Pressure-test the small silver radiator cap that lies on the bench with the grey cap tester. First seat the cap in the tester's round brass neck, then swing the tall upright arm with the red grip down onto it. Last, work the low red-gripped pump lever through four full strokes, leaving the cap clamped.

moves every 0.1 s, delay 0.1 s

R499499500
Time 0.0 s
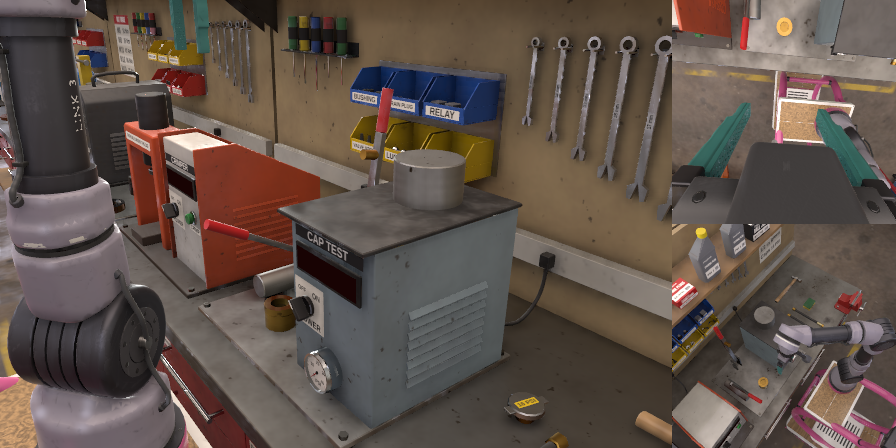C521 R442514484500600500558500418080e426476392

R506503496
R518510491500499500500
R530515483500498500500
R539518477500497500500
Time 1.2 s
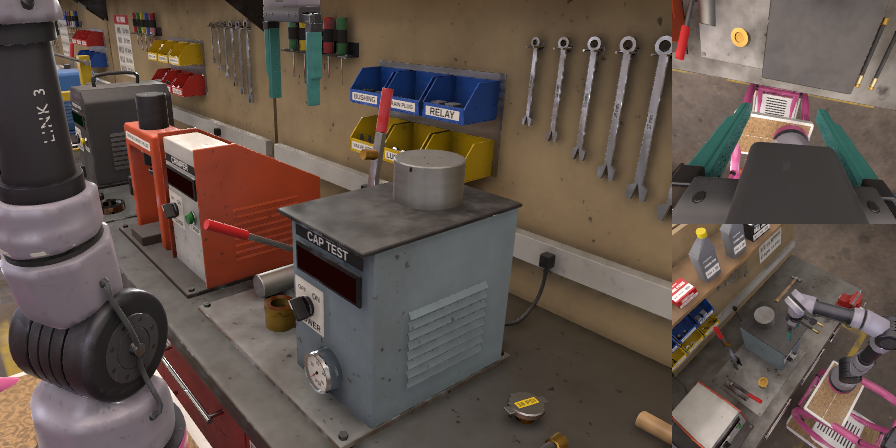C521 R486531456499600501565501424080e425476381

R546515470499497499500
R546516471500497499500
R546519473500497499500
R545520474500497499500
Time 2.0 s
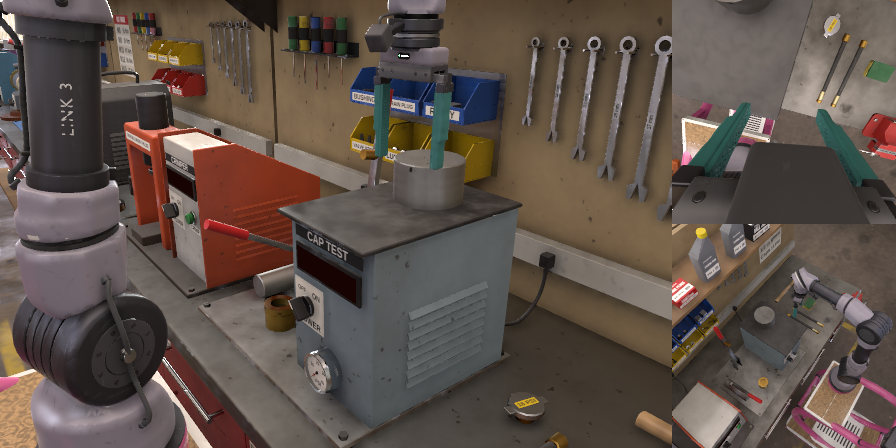C521 R528550432499600501573501431080e438477396

R542533485500497499500
R541536487500497499500
R539538490500497499500e534512530
R537541494500497499500
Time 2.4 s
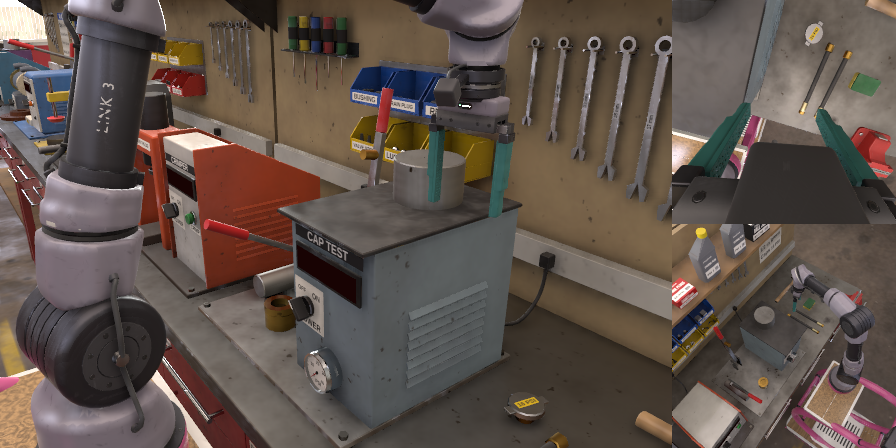C521 R543563427499600501575501434080e449479405

R535543498500497499500
R533545499500497499500
R531546502500497499500
R528547505500497499500
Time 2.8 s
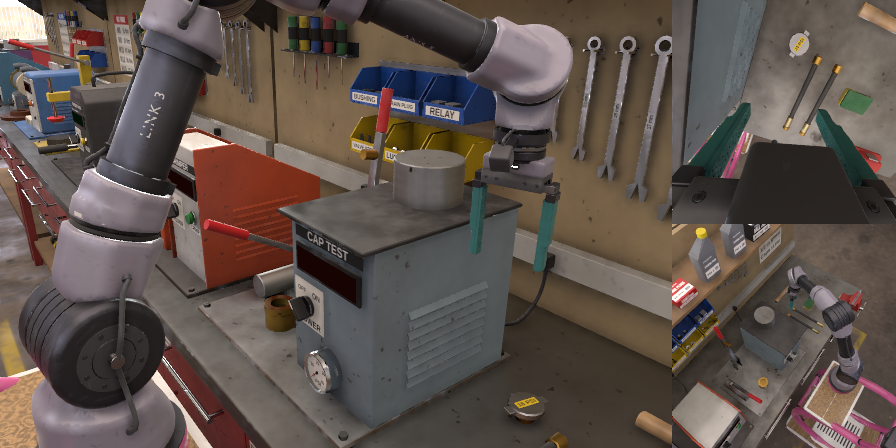C521 R558583425499600500578501438080e465486416

R525549508500497499500
R523550510500497499500
R521551511500497499500
R518551512500497499500
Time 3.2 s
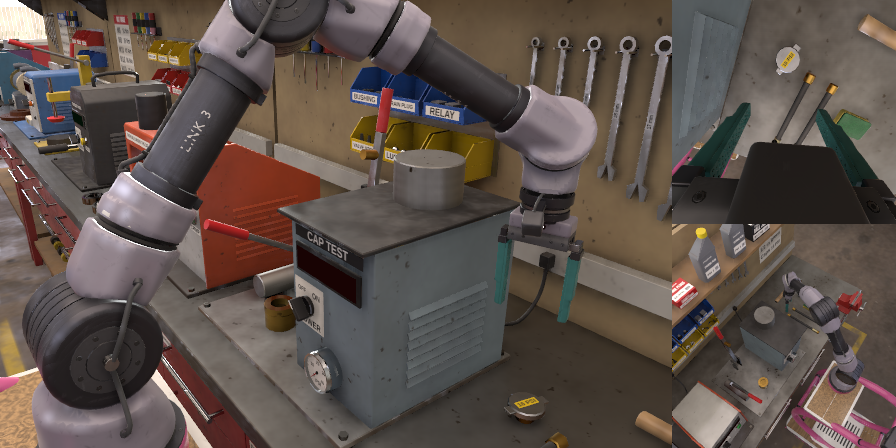C521 R570604428499600500581500441080e481496423

R514548511
R510542510e522524514
R507532507
R503525505
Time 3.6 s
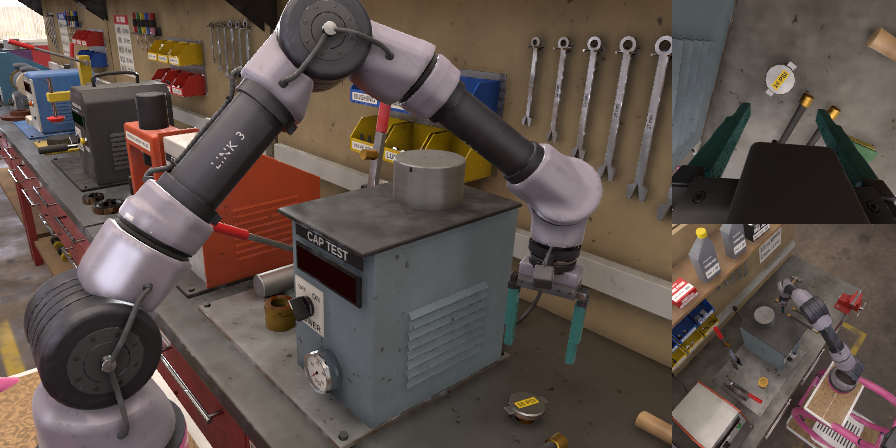C521 R576624432499600500582500443080e493507429

R500514502
hold
hold
hold
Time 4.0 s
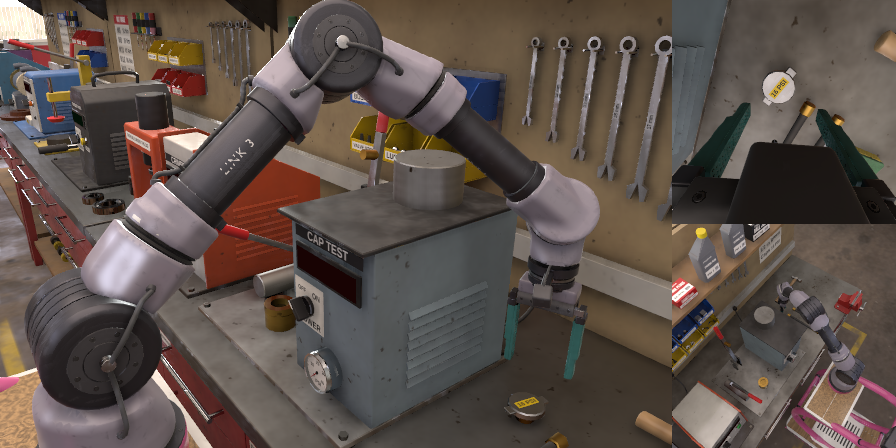C521 R577630433500600500582500443080e496511431

hold
hold
R498497501
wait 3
R497509502
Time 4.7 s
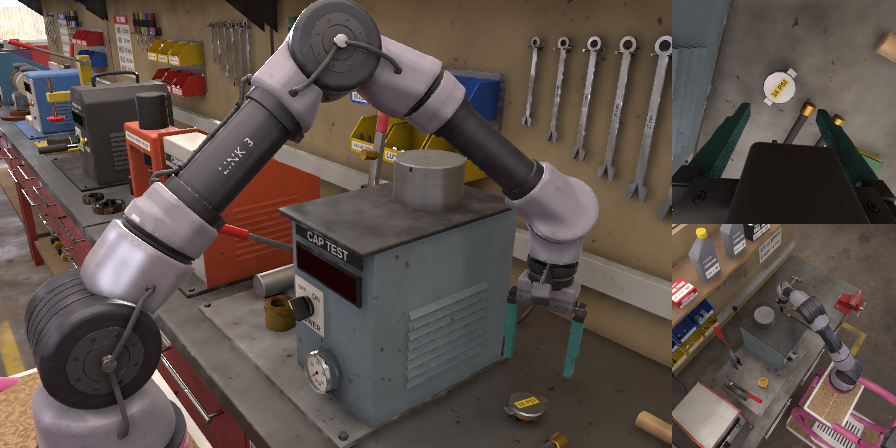C521 R577629433500600500582500443080e496511431

R496521504
R497534505
R498540504
R498537503
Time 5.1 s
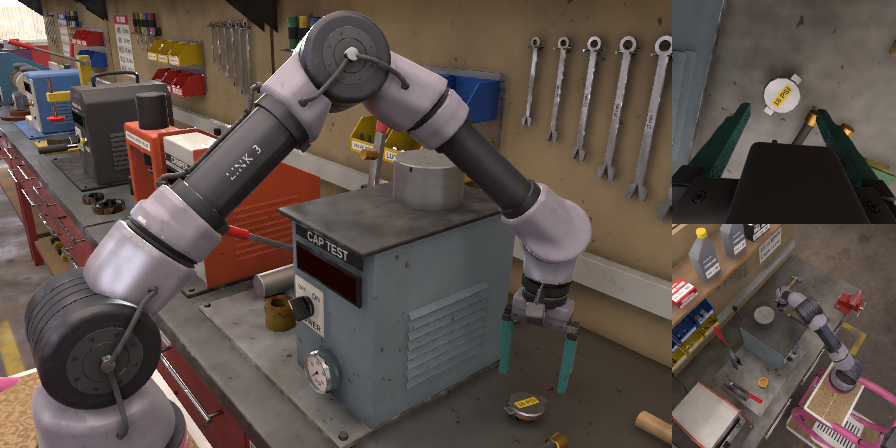C521 R576640435500600500582500443080e499515432

R498526501
R499516500
R499510500e504507503
R499504500e502504503
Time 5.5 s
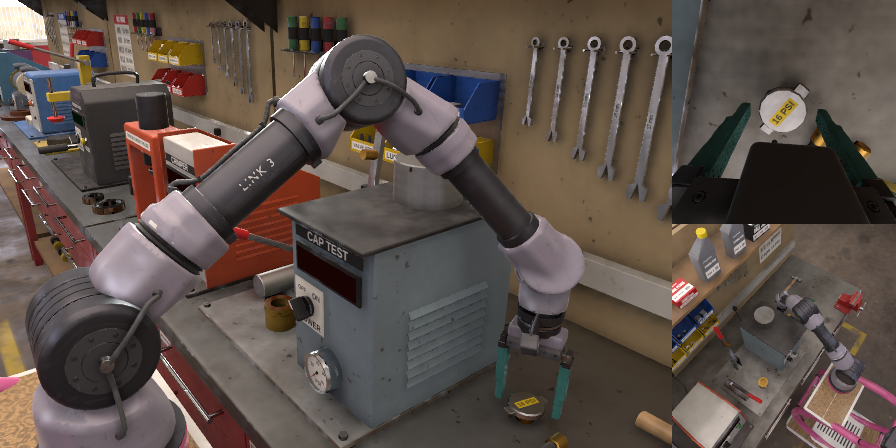C521 R576651435500600500582500443080e504521434

Re500501502
hold
R498499500500500500460
R498499500500500500460
R499498500500500500460
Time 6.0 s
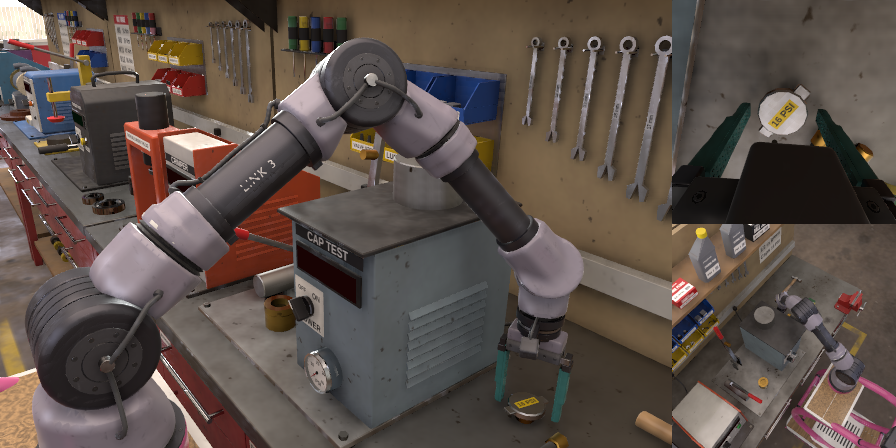C521 R576652435500600500582500443080e504522435

R499498500500500500460
R499498500500500500490
R499498500500500500490
R499498500500500499490
hold
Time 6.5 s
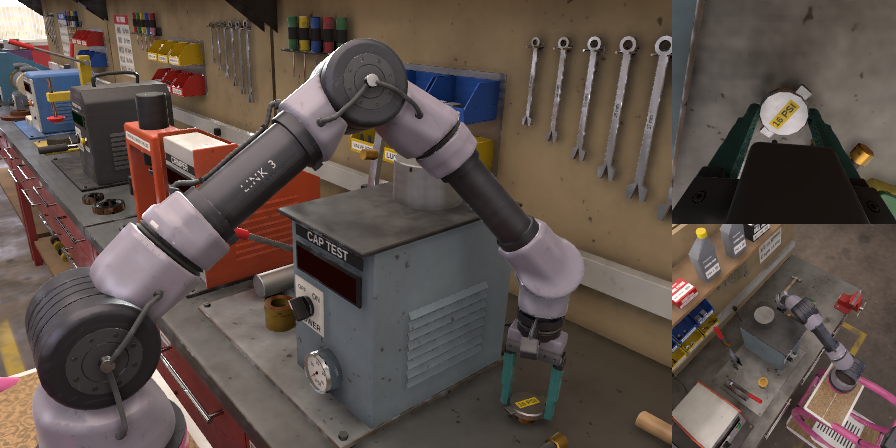C521 R576652435500600500582500443058e504522435

hold
hold
hold
R497485496
R494471490
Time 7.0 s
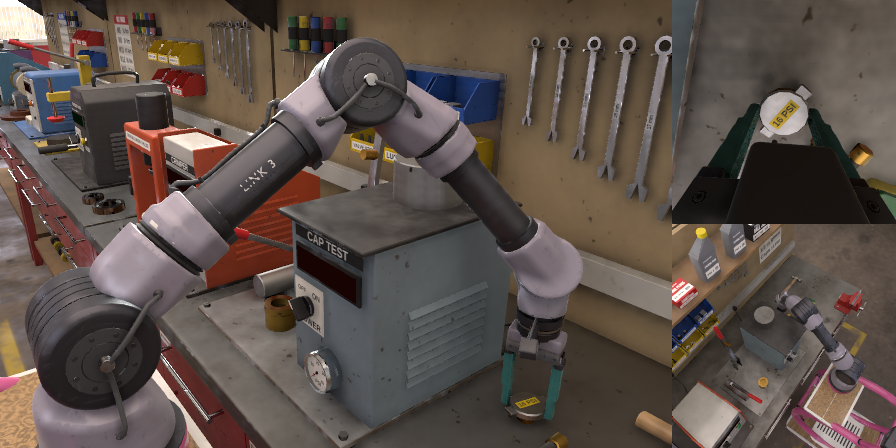C521 R576652435500600500582500443058e504522435

R487460480
R481458472500501501500
R475459467500502501500
R472462466500503500500
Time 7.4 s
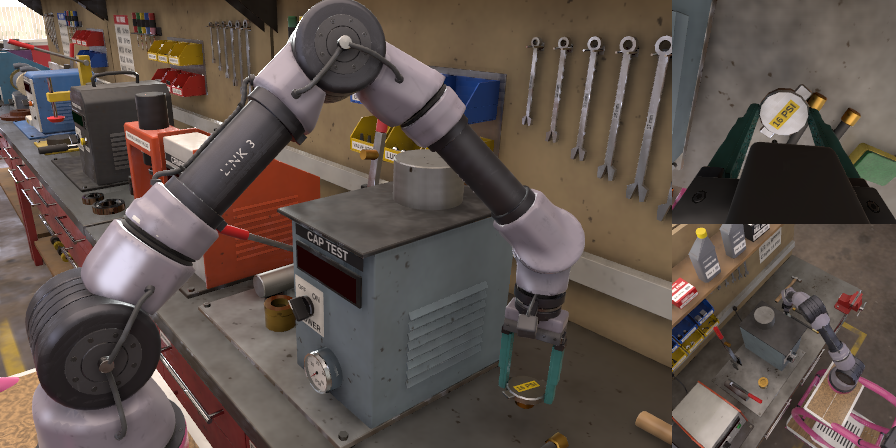C521 R570636426500600500582500442058e497511429

R467463467500503500500e468467481
R464464469e465469482
R461466472500502501500
R458467474499503501500
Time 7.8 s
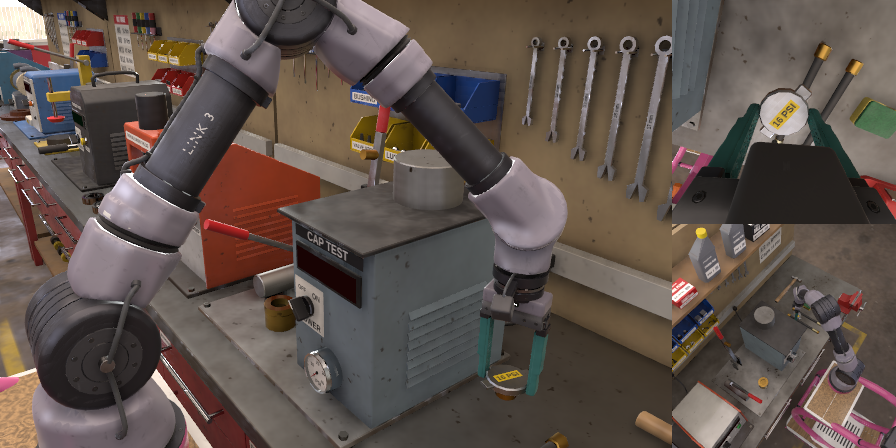C521 R554620411500600501579500439058e479494418

R455468479499503500500
R453469483500503500500
R451469487500503501500
R450470492500503501500
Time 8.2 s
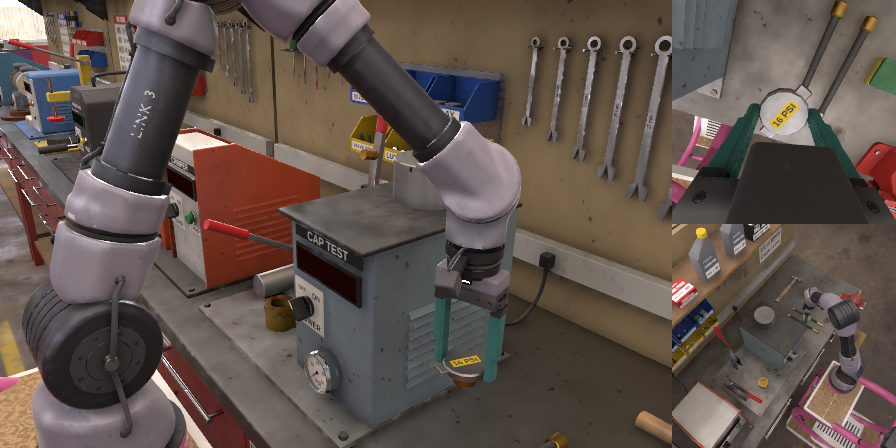C521 R538608404501600501577500436058e464484410

R448471497
R448473501499502501500
R448474506499503501500
R447476512500503501500
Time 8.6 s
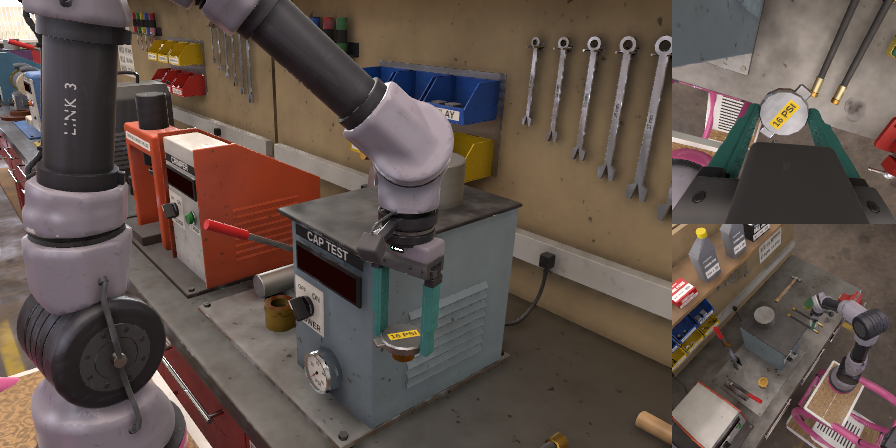C521 R514596404500600500574500433058e435476390

R448478517500503500500
R449479521500503500500
R450481526500503501500
R452484530500503501500
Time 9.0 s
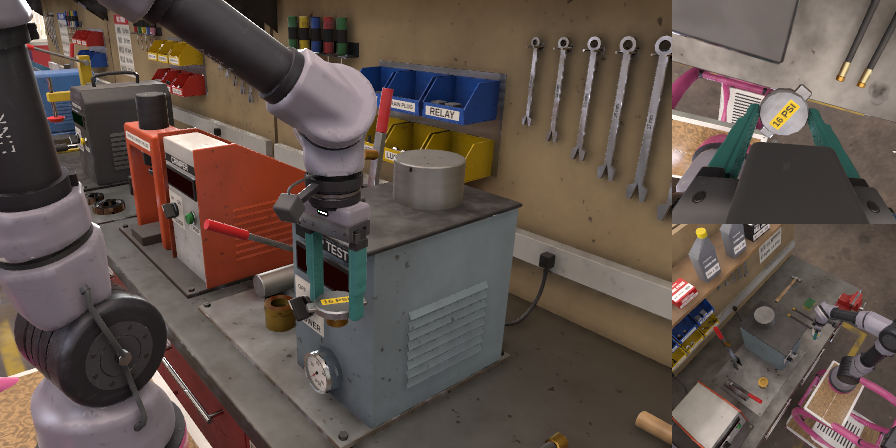C521 R495588411501600500571500430058e420477375

R454486535500503501500
R456488539500502501500
R459491542500502501500
R462494546500503501500
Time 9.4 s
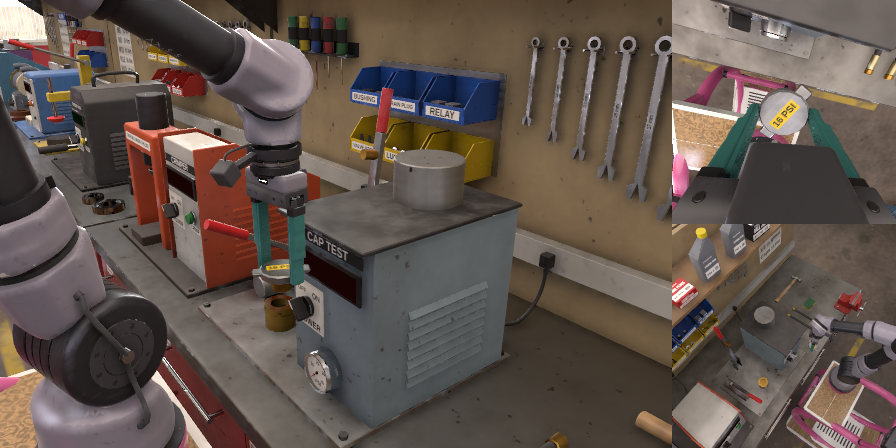C521 R477583426500600500569499427058e411479367

R466497549501503500500
R469500551501503500500
R473503553501503501500
R477506555501502501500
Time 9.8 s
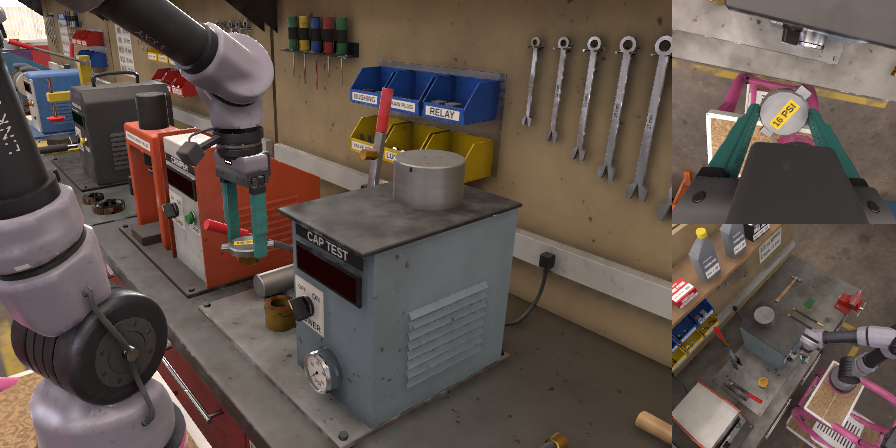C521 R464583446501600499565499424058e414478371

R483510556501502500500
R487513557501503500500
R492517556501503501500
R496520555501503501500
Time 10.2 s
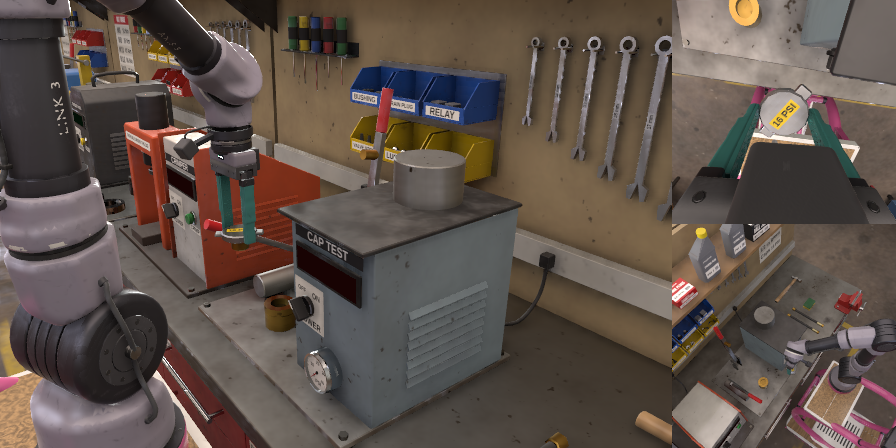C521 R458589472500600500562500422058e427476394

R502524554501503500500
R508527552
R513530548501502500500
R517532544501503500500
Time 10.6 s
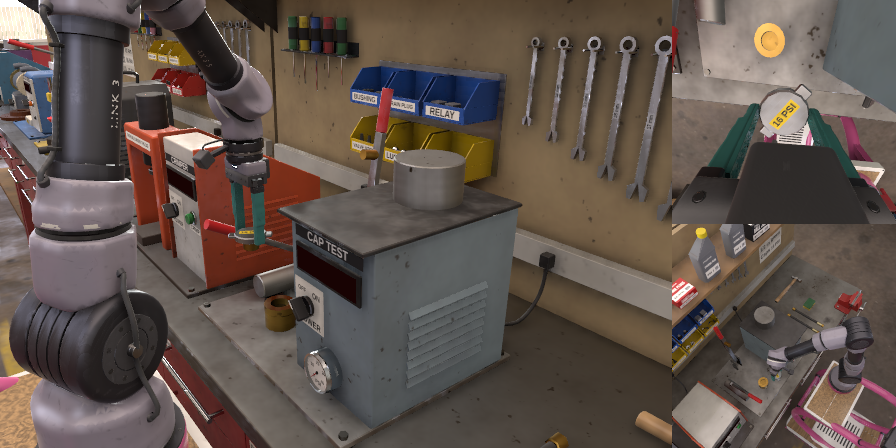C521 R460598490500600500560500420058e436478411

R518531536
R518528527501502500500e516516538
R514522518
R510517511
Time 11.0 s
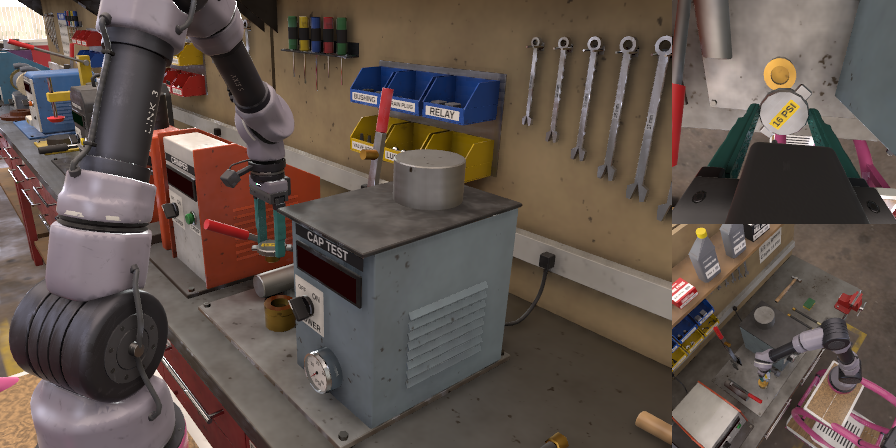C521 R468611503500600500557500418058e446485430

R505509505
hold
hold
hold
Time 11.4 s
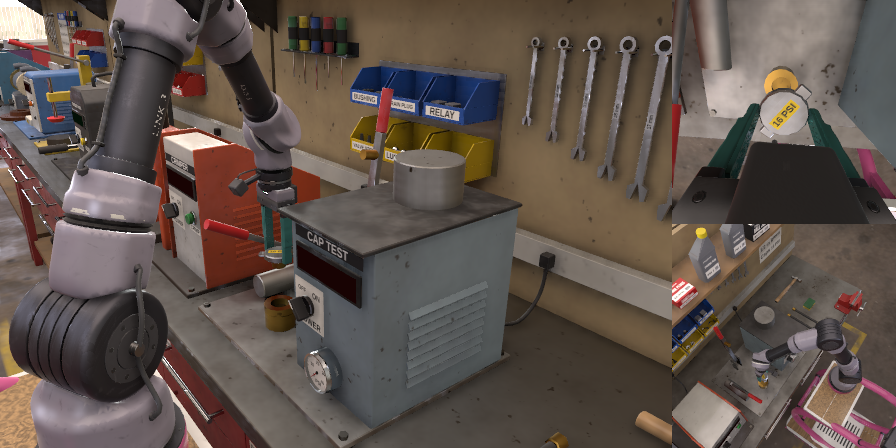C521 R470615506500600500557500418058e448488435

hold
hold
R500499499
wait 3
R499511501
R498523502
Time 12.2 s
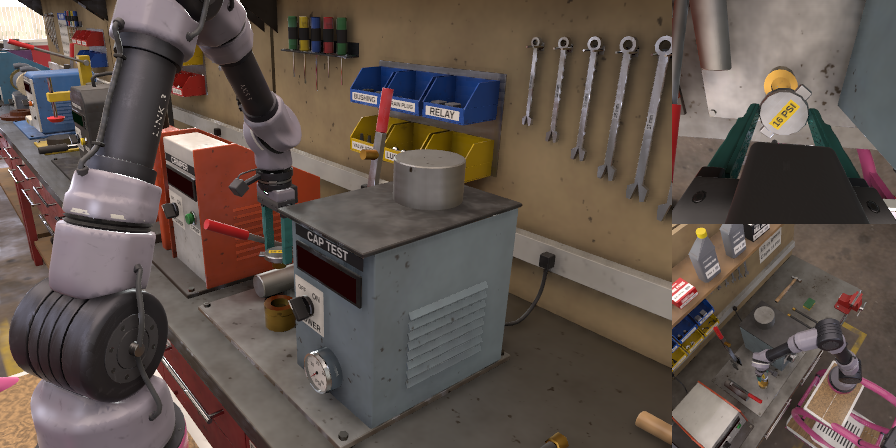C521 R470615506500600501557501418058e448488435

R498535502
R498539502
R498536501
R498527500
